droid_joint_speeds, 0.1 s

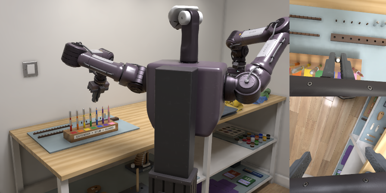R joints 142 25 -129 98 -72 43 153, 489 -150 279, 0 0 -100, 0 100 0, 110. L joints 50 124 -53 119 -71 -6 -22, 303 608 196, 20 40 -89, 89 -45 0, 10. Torso joints 722. Base. Camera -1082 -291 621, 89 38 -24, 39 -92 0

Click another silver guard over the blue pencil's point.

[-0.01, 0.00, 0.00, 0.00, 0.01, -0.01, 0.01, 0.00, 0.17, 0.30, -0.19, 0.46, 0.08, -0.01, 0.16, 1.00, 0.005, 0.000, 0.000, 0.00]
